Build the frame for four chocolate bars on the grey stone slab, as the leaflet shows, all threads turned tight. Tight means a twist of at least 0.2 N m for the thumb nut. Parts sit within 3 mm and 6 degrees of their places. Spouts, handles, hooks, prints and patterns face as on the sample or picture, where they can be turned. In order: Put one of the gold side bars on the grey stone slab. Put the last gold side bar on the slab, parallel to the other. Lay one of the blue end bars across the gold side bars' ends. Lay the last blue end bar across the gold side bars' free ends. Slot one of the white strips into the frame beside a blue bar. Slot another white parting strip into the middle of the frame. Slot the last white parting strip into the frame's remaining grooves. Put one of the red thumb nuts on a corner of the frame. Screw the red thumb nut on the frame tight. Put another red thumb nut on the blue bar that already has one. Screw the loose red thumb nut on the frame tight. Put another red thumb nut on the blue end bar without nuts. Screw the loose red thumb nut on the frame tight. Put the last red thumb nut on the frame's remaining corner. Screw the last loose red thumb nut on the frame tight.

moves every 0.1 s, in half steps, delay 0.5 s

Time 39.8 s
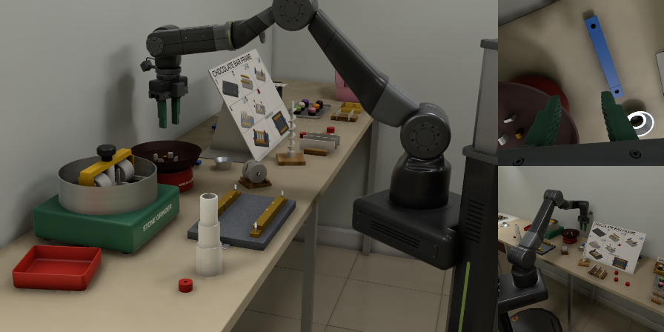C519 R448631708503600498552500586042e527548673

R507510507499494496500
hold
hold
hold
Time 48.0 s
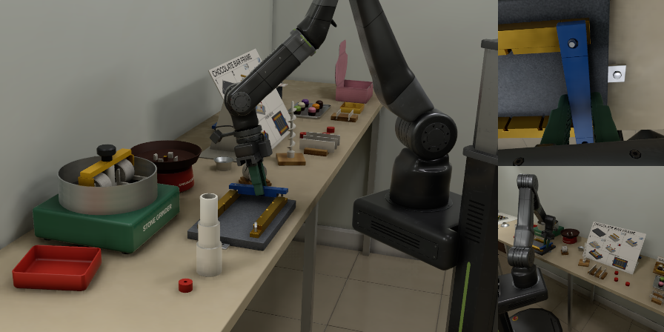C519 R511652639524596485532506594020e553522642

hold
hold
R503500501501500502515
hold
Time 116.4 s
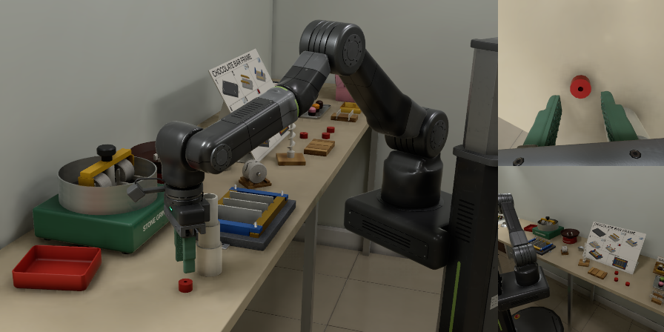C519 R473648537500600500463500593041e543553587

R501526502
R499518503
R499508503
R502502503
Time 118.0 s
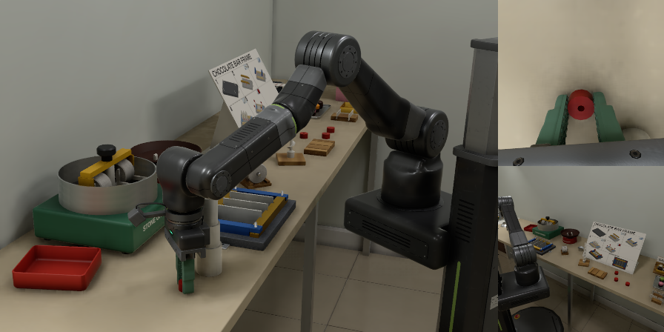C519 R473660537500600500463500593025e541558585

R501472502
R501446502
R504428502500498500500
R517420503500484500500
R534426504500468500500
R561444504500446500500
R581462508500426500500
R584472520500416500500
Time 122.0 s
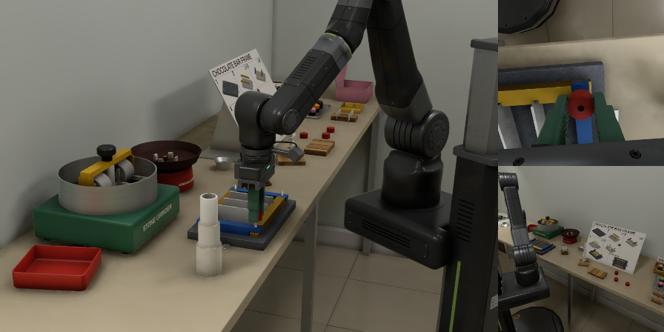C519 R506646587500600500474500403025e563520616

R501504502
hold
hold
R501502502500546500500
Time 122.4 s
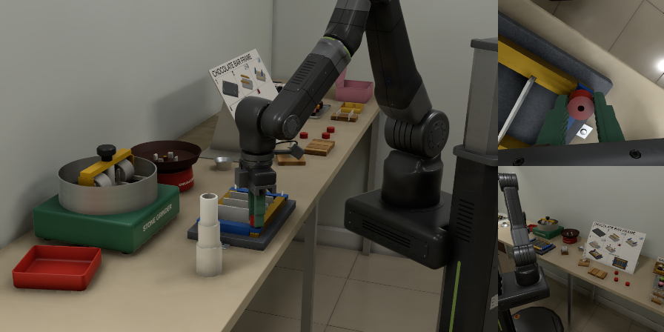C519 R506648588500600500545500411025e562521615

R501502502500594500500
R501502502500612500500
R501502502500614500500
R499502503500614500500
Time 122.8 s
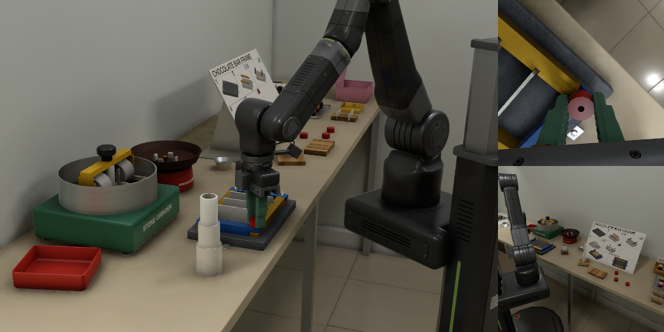C519 R506649588500600500549500413025e562521615

R499502503500614500500
R501502504500614500500
R501502504500614500500
R501502504500614500500
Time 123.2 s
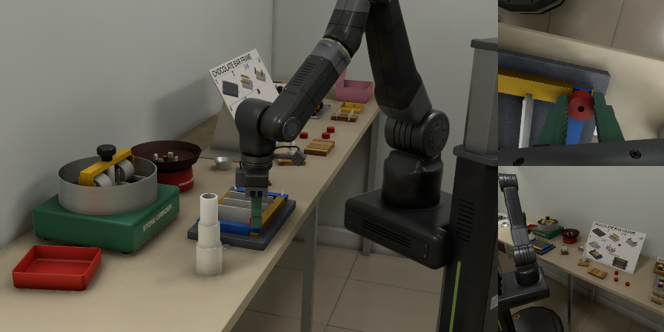C519 R506649587500600500477500403025e562521615

R502502503500614500500
R502502503500614500500
R502502503500614500500
R502502503501616497500
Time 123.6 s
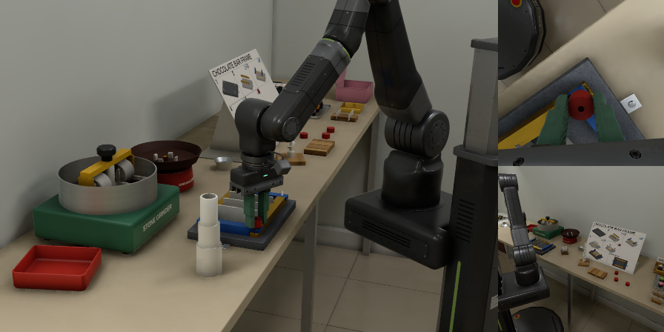C519 R506649587500600500412500452025e562521615

R503502505501616497500
R503502505500614500500
R503500505500614500500
R502500503499614498500
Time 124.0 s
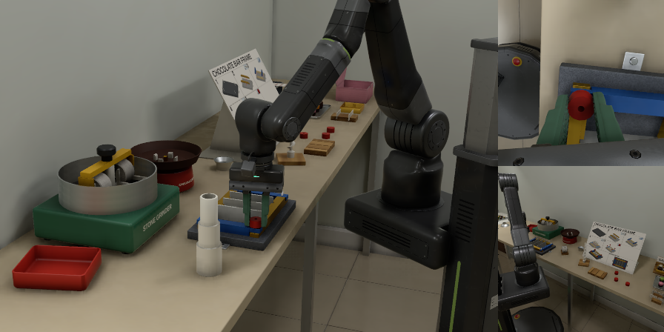C519 R506649587499600500406499533025e562521615

R504500502499614498500
R504500502499614498500
R504500502499614498500
R504500502499614498500
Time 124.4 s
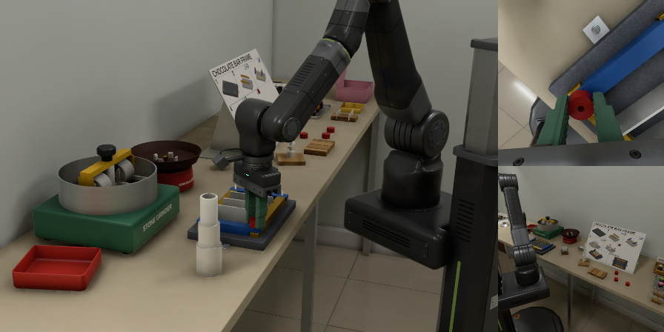C519 R506649587499600500462500592025e562521615

R504500502499614498500
R504500502499614498500
R504500502500614500500
R503500501500612500500
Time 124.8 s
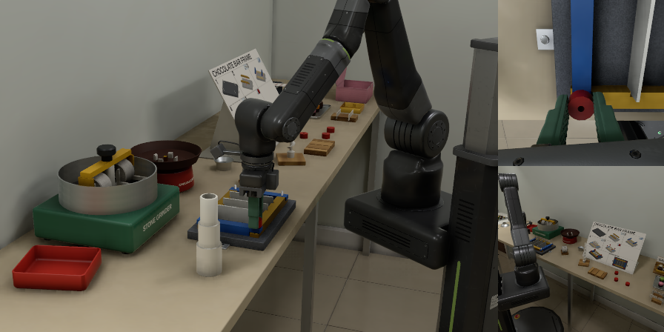C519 R506649588500600500543500590024e562521615

R503500501500612500500
R503500501500614500500
R503500501500606500510
R501500502500566500500
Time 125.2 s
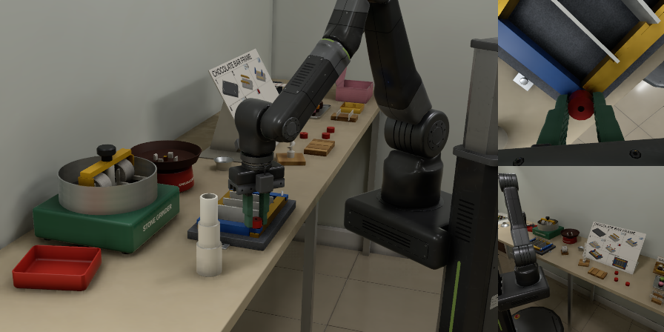C519 R506649588500600500596500528024e562521615

R501500502500524500500
hold
R501500502500492500500
R501498502500454500500
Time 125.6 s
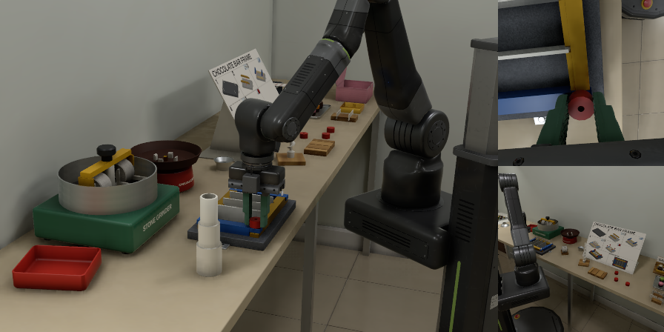C519 R506649588500600500586500449024e562521615

R501498502500412500500
R501498502498392501500
R501500502500390500500
R501500502500388500500
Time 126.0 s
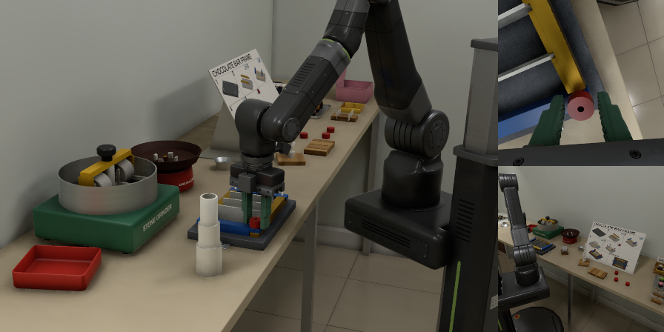C519 R506649588500600500582500442034e562521615

R501500502500388500500
R499498503500388500500
R501498502500388500500
R501498502500388500500
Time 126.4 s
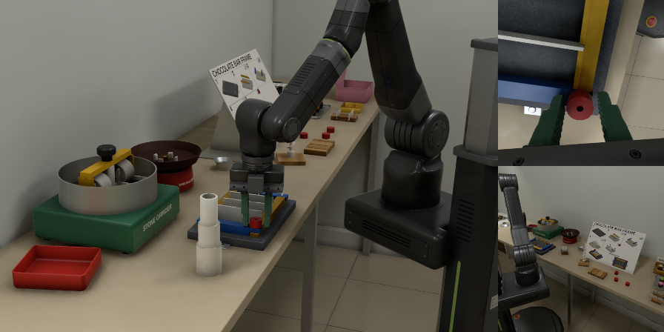C519 R507649588500600500599500511034e562521615

R501500502500388500500
R501500502500388500500
R501498502500390500500
R501498502500390500500
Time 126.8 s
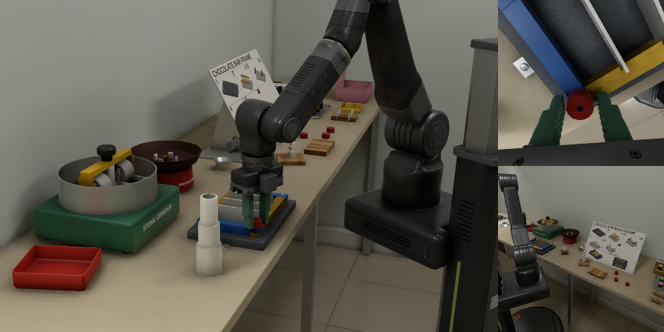C519 R506649588500600500558500582034e562521615

R499500503500388500500
R499500503500388500500
R501498502500388500500
R501498502500388500500
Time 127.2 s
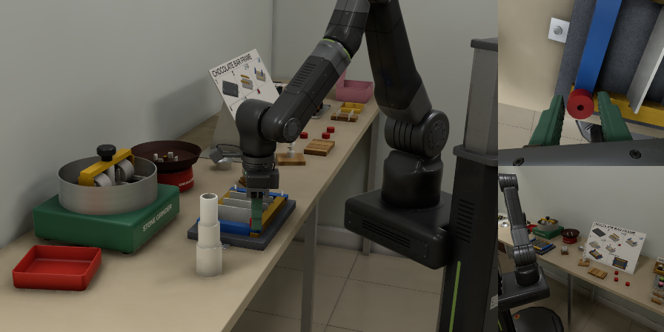C519 R507649588500600500478500598034e562521615

R501498502500388500500
R501500502500388500500
R501500502500388500500
R501500502500388500500
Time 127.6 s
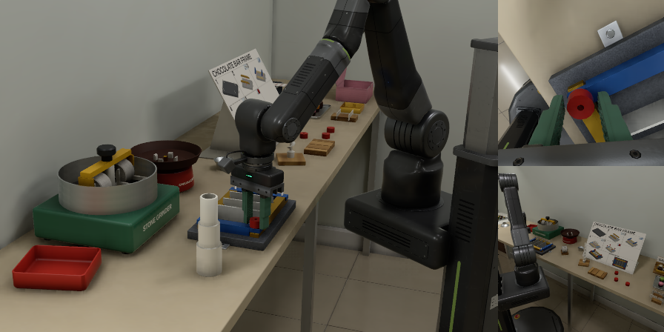C519 R506649588500600500413500549034e562521615

R501498502500388500500
R500498500498388501500
R500498500498388501500
R501500502500390500500
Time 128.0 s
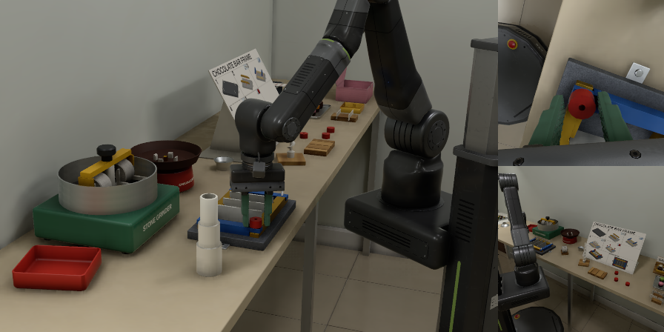C519 R506649588500600500405500468034e562521615

R501500502500390500500
R499498503500388500500
R499498503500396500500
R501500502500434500500
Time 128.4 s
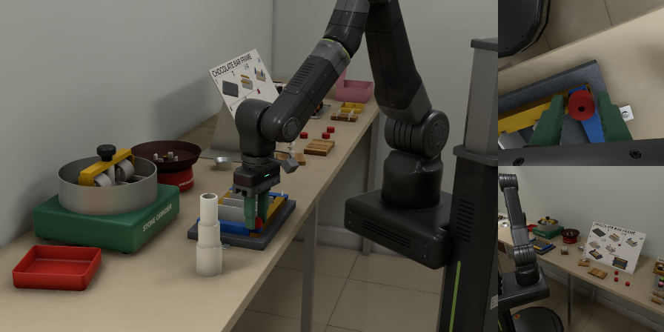C519 R506649587500600500461500408034e562521615

R501500502
hold
R501498502498500501466
hold
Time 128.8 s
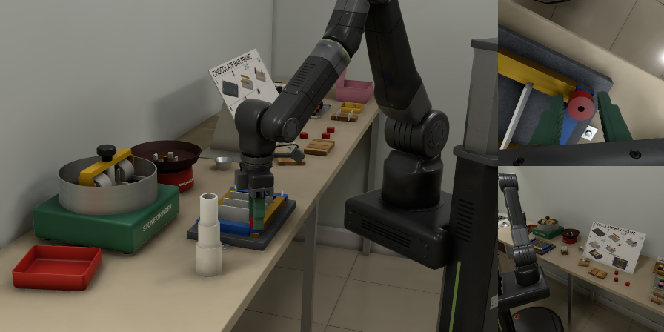C519 R506649588500600500539500408034e562521615

hold
hold
hold
hold
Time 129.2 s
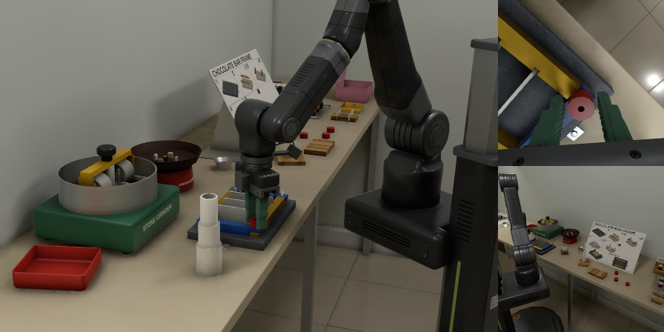C519 R506649587500600500549500413034e562521615

hold
hold
R501500502500546500500
R501500502500594500500
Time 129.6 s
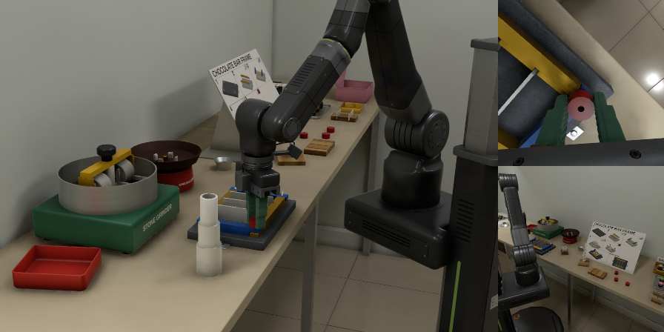C519 R506649588500600500549500413026e562521615

R501500502500610500500
R501500502500612500500
R501500502500612500500
R501500502499612498500
R502498503499612498500
R501498504500612500500
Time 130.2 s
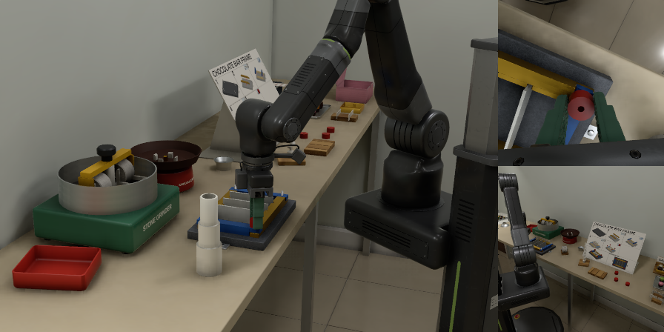C519 R506649587500600500497500400026e562521615

R502498503500612500500
R502498503500612500500
R502498503500612500500
R502498503500612500500
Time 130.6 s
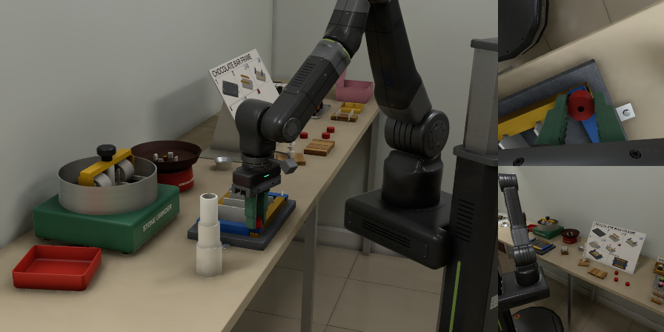C519 R506649587500600500423500436026e562521615

R502498503500612500500
R502498503500612500500
R502498503500612500500
R502498503500612500500
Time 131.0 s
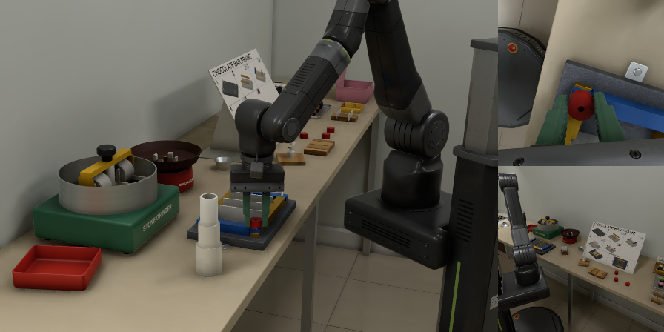C519 R506649587500600500401500514026e562521615

R502498503500612500500
R504498502500612500500
R504498502500612500500
R504498502500612500500
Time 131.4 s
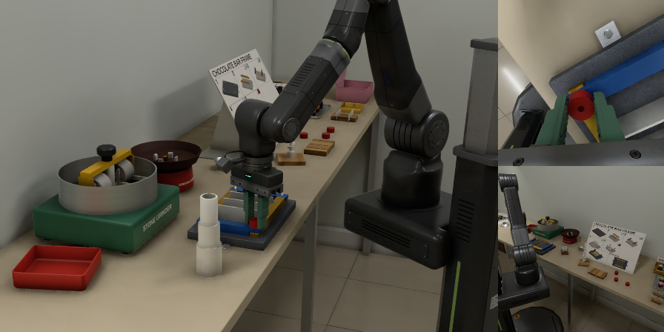C519 R506649587500600500444500583026e562521615

R504498502500612500500
R504498502499612498500
R504498502499612498500
R504498502500612500500
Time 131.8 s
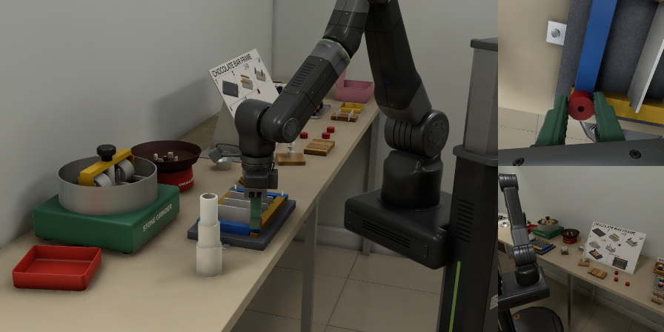C519 R506649587500600500524500597026e562521615

R503498501500612500500
R503498501500612500500
R503498501500612500500
R503498501500604500510
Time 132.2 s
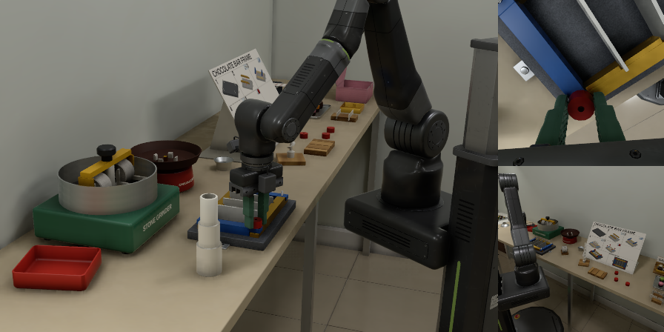C519 R506649588500600500588500547026e562521615

R501498502500564500508
R501498502500524500500
hold
hold
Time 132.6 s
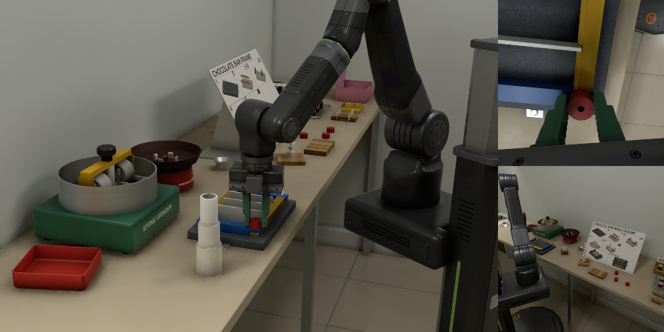C519 R506649588500600500594500466026e562521615

hold
R501498502500492500500
R501498502500452500500
R501498502500410500500
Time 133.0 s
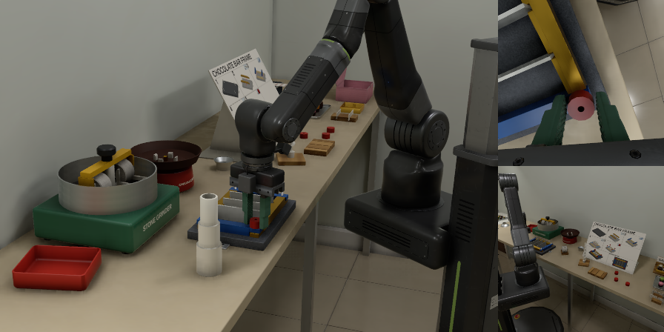C519 R506649588500600500580500440034e562521615

R501500502500392500500
R501500502500390500500
R501500502500388500500
R501498502499388498500
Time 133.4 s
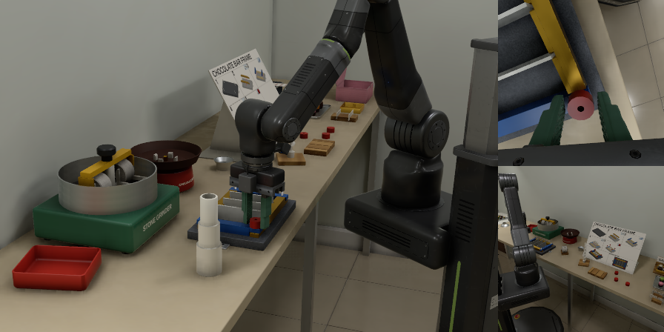C519 R506649588500600500588500452034e562521615

R501498502499388498500
R499498503500388500500
R501500502498388501500
R501500502498388501500
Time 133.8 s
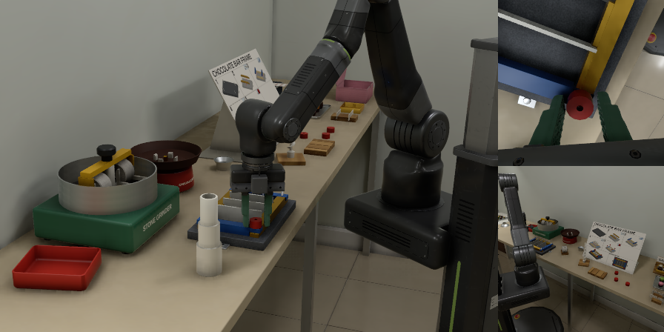C519 R506649588500600501595500532034e562521615

R501498502500390500500
R501498502500390500500
R501500502500388500500
R499500503500388500500
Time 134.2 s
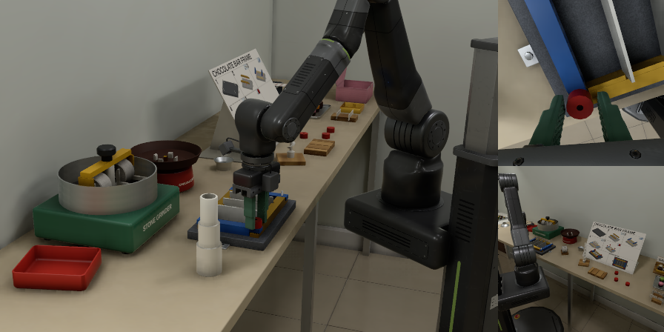C519 R506649588500600500539500592034e562521615

R501498502500388500500
R501498502500388500500
R501498502500388500500
R500500500500388500500
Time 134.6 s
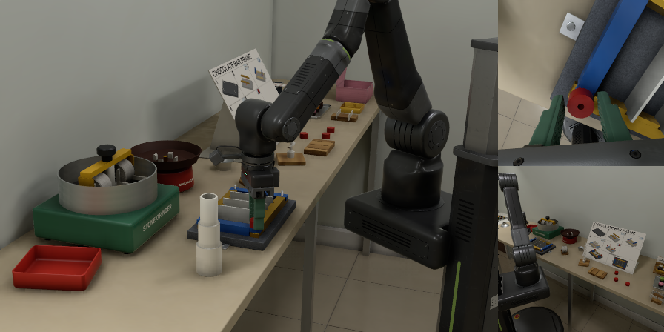C519 R507649588500600500459500591034e562521615

R501500502498388501500
R501498502498388501500
R499498503500388500500
R499500503501388502500
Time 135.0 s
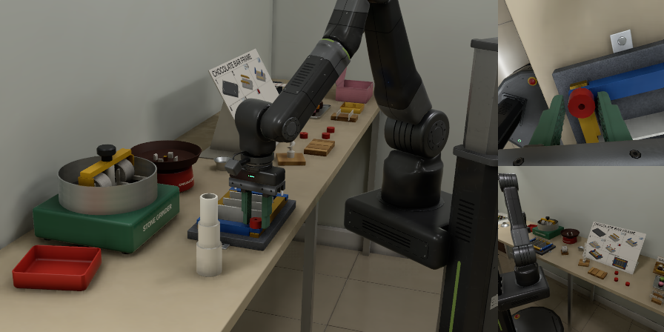C519 R507649588500600500405500530034e562521615

R501500502500388500500
R503498501500388500500
R501498502498390501500
R501498502498390501500
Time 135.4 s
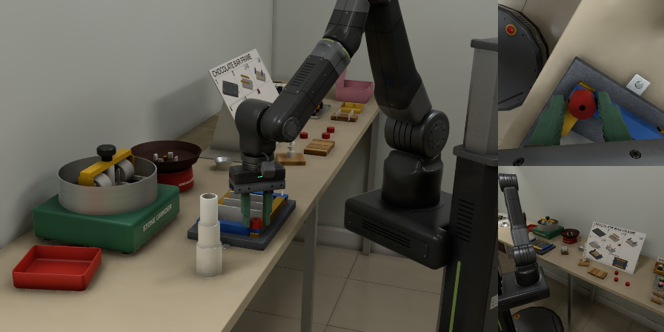C519 R506649588500600500414500449034e562521615

R499500503500388500500
R501500502500396500500
R501498502500434500500
R501498502
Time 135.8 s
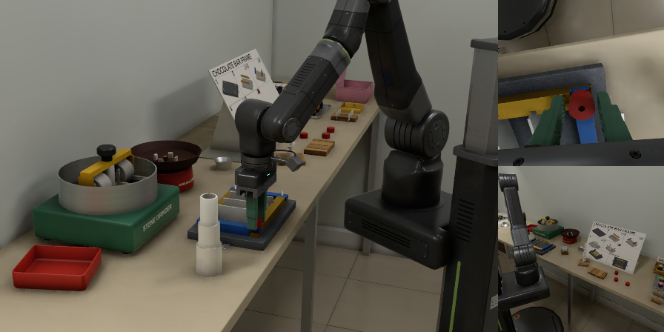C519 R507649587500600500480500402034e562521615

hold
R501500502500500500466
hold
hold
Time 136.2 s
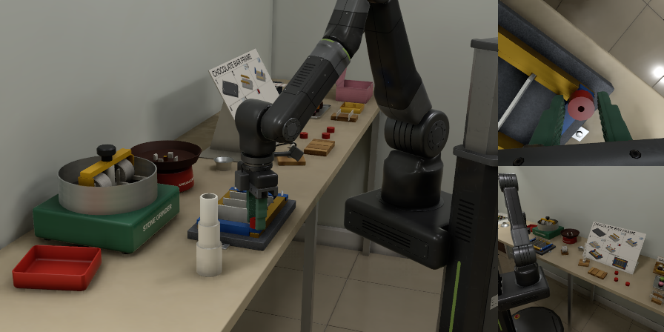C519 R507649588500600500548500412034e562521615

hold
hold
hold
hold
hold
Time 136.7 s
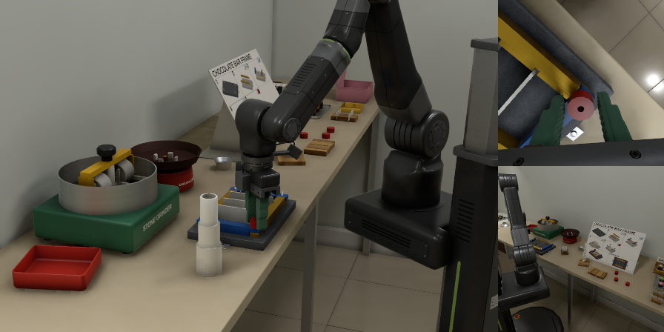C519 R507649588500600500549500413025e562521615

R501498502500548500500
R501498502500594500500
R501498502500610500500
R499498503500610500500
R499498503500612500500
R499498503500612500500
R499498503500612500500
